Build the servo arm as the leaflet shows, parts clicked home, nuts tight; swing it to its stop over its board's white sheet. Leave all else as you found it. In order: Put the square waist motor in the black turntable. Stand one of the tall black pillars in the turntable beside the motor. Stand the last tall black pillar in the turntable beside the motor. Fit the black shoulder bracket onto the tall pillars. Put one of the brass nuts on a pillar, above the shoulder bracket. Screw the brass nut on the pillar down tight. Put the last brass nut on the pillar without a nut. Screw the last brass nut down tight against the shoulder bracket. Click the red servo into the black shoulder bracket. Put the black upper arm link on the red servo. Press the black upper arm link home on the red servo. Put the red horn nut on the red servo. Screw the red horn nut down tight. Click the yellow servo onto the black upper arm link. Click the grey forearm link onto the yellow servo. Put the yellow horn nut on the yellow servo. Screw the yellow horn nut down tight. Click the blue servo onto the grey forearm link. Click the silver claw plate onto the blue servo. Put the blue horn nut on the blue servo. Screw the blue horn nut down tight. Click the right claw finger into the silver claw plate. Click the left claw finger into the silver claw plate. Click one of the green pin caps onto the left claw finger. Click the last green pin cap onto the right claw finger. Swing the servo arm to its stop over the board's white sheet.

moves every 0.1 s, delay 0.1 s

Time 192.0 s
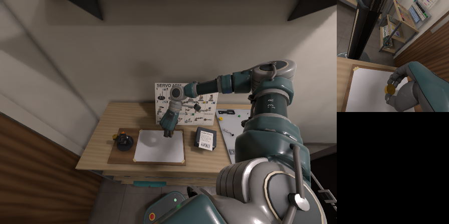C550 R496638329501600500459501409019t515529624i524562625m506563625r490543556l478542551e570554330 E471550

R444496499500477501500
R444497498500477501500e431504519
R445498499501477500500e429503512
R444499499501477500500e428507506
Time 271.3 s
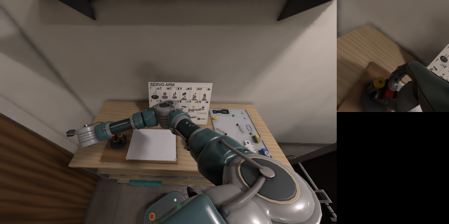C550 R418649333497600504507497600036t514521624i523572625m506572625r490543556l478542551e498593324 E471550

R500500498
R500497498
R500495498
R500495498
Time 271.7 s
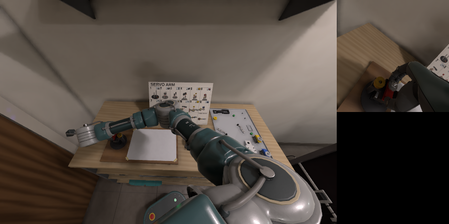C550 R419648331499600502507498600036t514522624i523572625m506572625r490543556l478542551e499593323 E471550

R500495499
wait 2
Rt501508499i499495499m500496499
Rt500501500i500499500m500499500
Rt500499500i500501500m500501500
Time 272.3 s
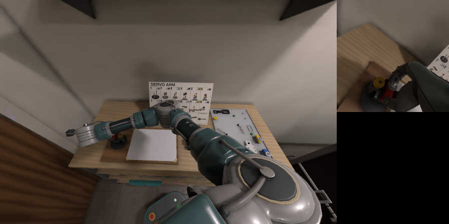C550 R420648331498600502507498600037t514521624i524573626m506573625r490543556l478542551e500593323 E471550

Rt500499500i500502500m500502500
Rt500499500i500502500m500502500
Rt500497500i500503500m500502500
Rt500492500i500507500m500507500r500499504l500499503
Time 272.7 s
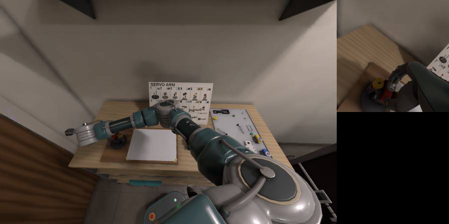C550 R419647331498600502507498600041t514520624i524575626m506576626r490543556l478542551e499592323 E471550

Rt501493500
Rm500504500r500498507l501498506
Ri500501500l500499503
Rr500500503
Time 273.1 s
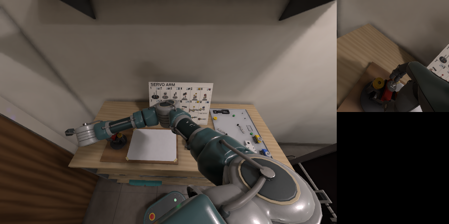C550 R419647331498600502507498600054t515513625i524582626m506582626r490541561l479540555e499592323 E471550

Rr500500502l500500502
R500494498r500500502
R500483498
R500474499r500500502l500500502e499487506
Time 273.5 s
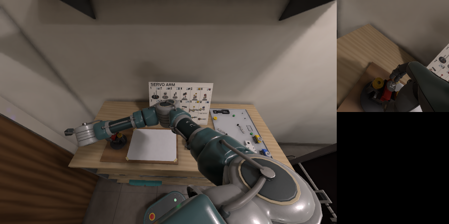C550 R419645331498600502506498600055t515512624i524581626m506582626r490541564l478539558e499592323 E471550

R500470499r500499501e499483507
R500475499
R500487499l501500501
hold
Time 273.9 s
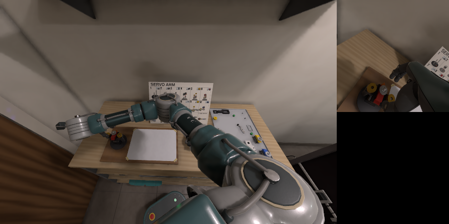C550 R419634331498600502506498600055t515512624i524581626m506581626r490540566l478539559e499586326 E471550

hold
hold
R514495496t500506500i500494500m500494500
R530490494499500500500t500511500i500489500m500488500
R543489495498500500500t500502499i500499499m500498499
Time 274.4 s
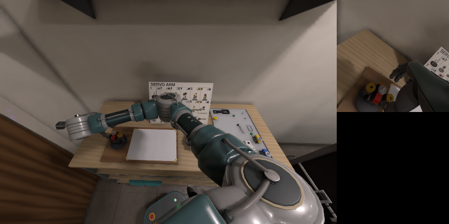C550 R422633331498600502506498600053t515513625i524581626m506580626r490540566l479539560e501586327 E471550

R550490497498500500500t500508499i499496499m500496499r500500499l500500499e543491516
R553491499498500500500t500502500i500495500m500496500r500501500l500499500e547476519
R554493500498500499500i500495500m500495500e548474516
R555494501498500499500t500503500i500496500m500496500r500500501e553482510
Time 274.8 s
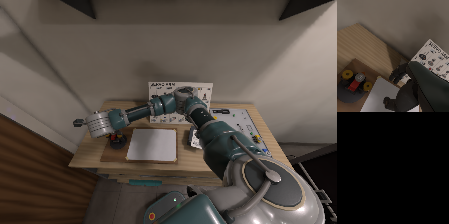C550 R442629330497600500506500600037t515522624i523573625m506573625r490540565l479539559e519582334 E471550

R554494503497500499500t500506499i500498499m500497499r499500500e556489504
R554495505t500501500i500499500m500499500e559492499
R554496507498500499500t500502500i500498500m500498500l500501500e561491494
R554496508498499499500t501508499i499495500m500496499r500500498l500501498e563490488
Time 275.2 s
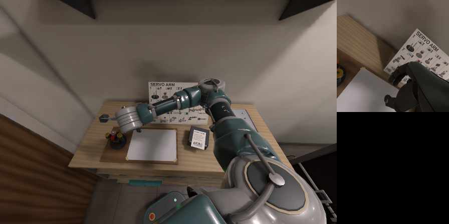C550 R466627332498600497506503600029t515526624i524569625m506568625r490540566l479538560e543576336 E471550

R553496509498500500500t500500501i500500501m500501500r501500500l500501500e565486483
R553498510498500500500i500502500
R552498512498500499500t499495501
R552498514498500499500r500500501
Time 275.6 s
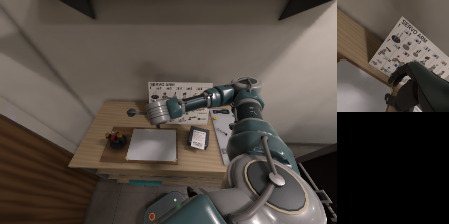C550 R489625336498600494506506600027t515527625i523568626m506568625r490540565l478539559e570570329 E471550

R552499515498500500500
R552501515498500500500
R551501516
R551501518499500500500
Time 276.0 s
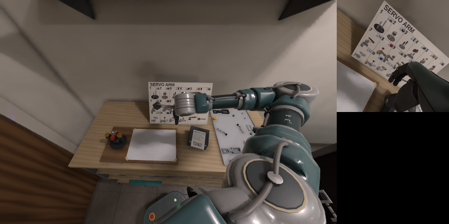C550 R512625343498600491505509599030t515524625i524570625m506569625r490540566l478540560e594564313 E471550

R551502519498500500500
R550503520498500500500
R550503521
R549504521499500499500
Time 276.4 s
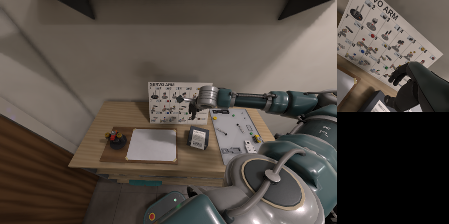C550 R535626352498599488505512599030t515524625i524570625m506569625r490540566l478540560e607558296 E471550

R549505522498500499500
R548506523
R547508524499500500500e505498489
R547509525499500500500e501502497
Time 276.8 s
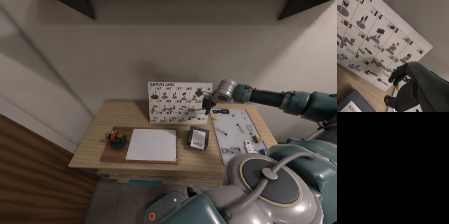C550 R557629362499599485505515599030t515524625i524570625m506569625r490540566l478540560e611553287 E471550

R546510526499500500500
R545513526499500500500
R544515527499500499500
R542517527499500499500
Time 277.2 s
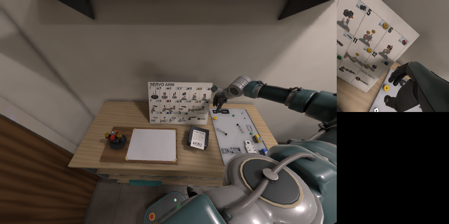C550 R577634374498598483504517598030t515524625i524570625m506569625r490540566l478540560e611554287 E471550

R540520527
R537525526499500500500
R533530524
R525533519500500499500
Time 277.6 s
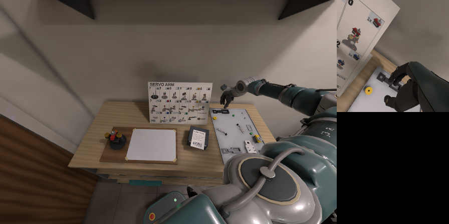C550 R595643386498598480504520598030t515524625i524570625m506569625r490540566l478540560e606558296 E471550

R517534513
R508530507
R503524502
R500513499
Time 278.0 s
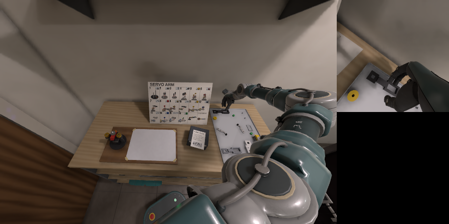C550 R603657393498598479504521598030t515524625i524570625m506569625r490540566l478540560e599566306 E471550

R499504498
hold
hold
R498498498
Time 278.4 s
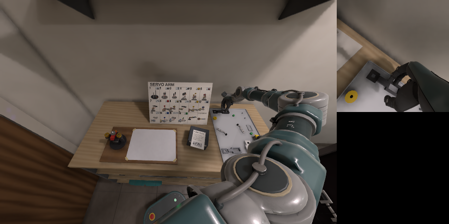C550 R604661393499598480504520598030t515524625i524570625m506569625r490540566l478540560e597568307 E471550

hold
R498502498
R498509497500499500500
R497513497
R498512497e492506508
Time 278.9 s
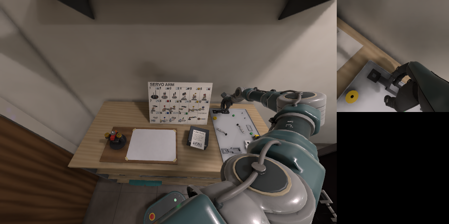C550 R603663393499598480503520598030t515524625i524570625m506569625r490540566l478540560e597569308 E471550

R499510497e492505508
R499506499e494509506
R499504497e497508502
R499501494e500503500
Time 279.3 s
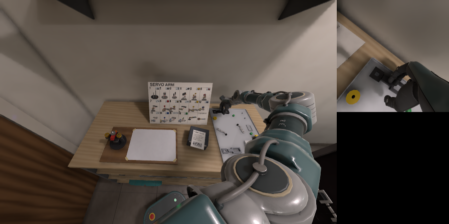C550 R603668393499598480503520598030t515524625i524570625m506569625r490540566l478540560e595571310 E471550

R499501491
R498501490
R498501490
R498501490i500500501
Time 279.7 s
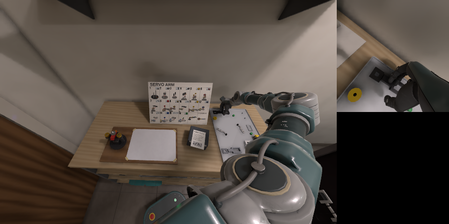C550 R603669391499598481503519598030t515524625i523569625m506569625r490540566l478540560e596570309 E471550

R498498492
R498494495
R497492499503500500500i501499500
R495494504507500500500i500499500
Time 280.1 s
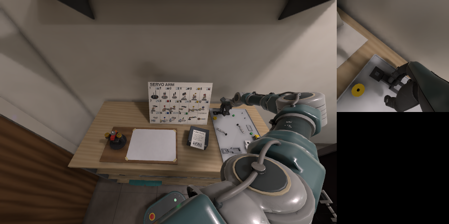C550 R603668389499598480503520598030t515524625i523570626m506569625r490540566l478540560e598568307 E471550

R494497506509500499500
R494499507510500499500
R494499506509500500500
R495499504508500500500
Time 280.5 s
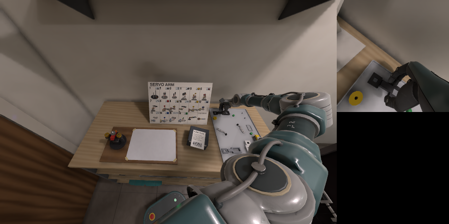C550 R601667393500600492503508600030t515524625i524569626m506569625r490540566l478540560e599567306 E471550

R496499502
R497499499502500500500
hold
hold
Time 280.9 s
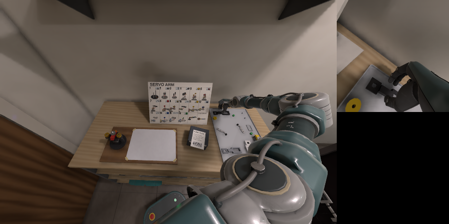C550 R601667395499600500503500600030t515524625i523569626m506569625r490540566l478540560e599568306 E471550

hold
hold
R497504496
R497511495501501499500
R497513496
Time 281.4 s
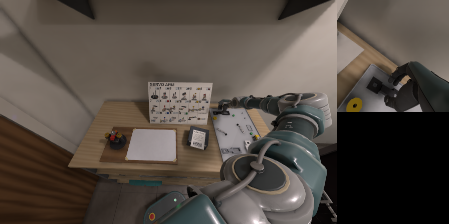C550 R600669395499600500503500600030t515524625i523569626m506569625r490540566l478540560e598568306 E471550

R497511498
R497506497
R498501497i500501500
hold
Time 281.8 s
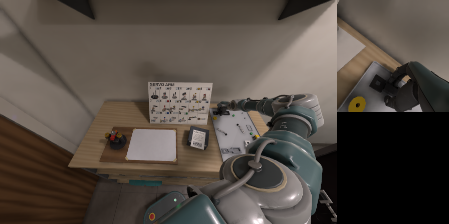C550 R601673395500600501504499600030t515524625i523569626m506569625r490540566l478540560e597571308 E471550

hold
R497500497t500503500i500496500m500498500
R497498497t500506500i500494500m500495500
hold
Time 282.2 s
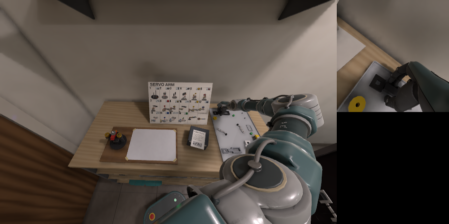C550 R601673395500600501504499600029t515525625i524568626m506569625r490540566l478540560e597571308 E471550

Rt500506500i500493500m500495500
Rt500505500i500494500m500495500
Rt500505500i500494500m500495500
Rt500501499i500498499m500495500
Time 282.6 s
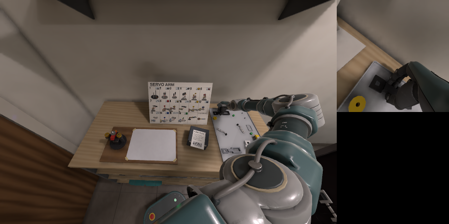C550 R601673395500600501504499600017t515530625i524561626m506562625r490540566l478540560e597571308 E471550

Rt500503499i500497499m500499500
Rt501513496i499492497m500496498r500500499l501500499
Rt502524492i498488496m499492496r500500497l500500497
R498497498t503532487i497485494m499488493l501500497
R498495498t504530488i497485494m499488494r500500497
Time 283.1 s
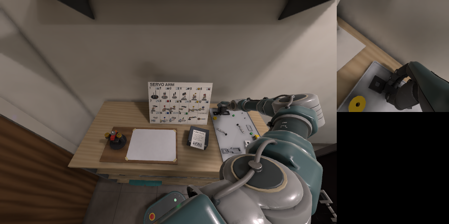C550 R601673395500600501504499600014t515531624i524559626m506560625r490540565l479540559e597571308 E471550

R497489497r500500497l501501498
R497483497i497484494l500500498
R497486497r500500497l500500498
Rr500500497l500500498
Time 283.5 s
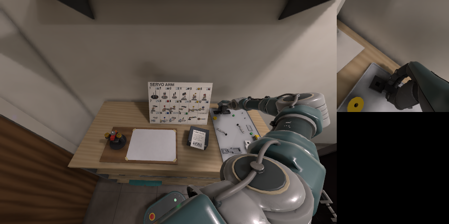C550 R601669395500600501504499600012t515532624i524559626m506560625r490540561l479540556e598568306 E471550

hold
Rr500501497l500501498
hold
hold
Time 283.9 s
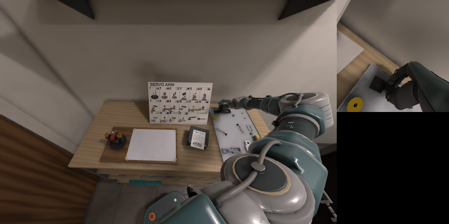C550 R601668394500600501504499600012t515532624i524559626m506560625r491541558l479541553e599568306 E471550

R495482495500499500500r499501499l500501498
R492466492500498500500
R486457485500497500500
R480457478500496500500r500501499
